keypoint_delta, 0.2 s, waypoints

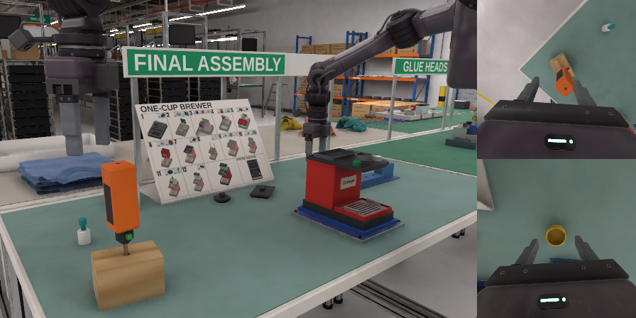R 273 302 1329, 0 100 0, 67 0 74, 74. L -220 110 566, 0 100 0, 16 0 99, 69. Base. Camera 374, 0 23 97, 100 -1 0

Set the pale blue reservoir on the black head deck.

R500500500499499500499500500 L500500500 B500500500
